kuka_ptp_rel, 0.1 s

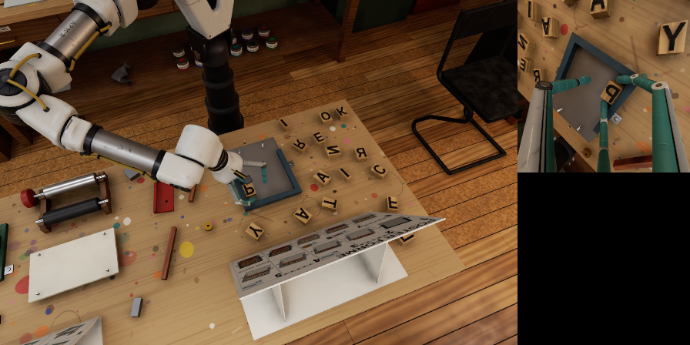R joints 70 75 -94 105 -83 50 -43, 456 -248 31, 15 39 -91, -37 -83 -42, 57, tips 0 -35 199, 30 18 199, -30 18 199. Torso joints 429. Base. Camera 821 -553 839, -41 36 -84, 70 72 -3

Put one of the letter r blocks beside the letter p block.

PTP_REL {A1 0.42, A2 0.21, A3 0.29, A4 0.40, A5 0.06, A6 0.62, A7 0.34}
GRIP(57.7)
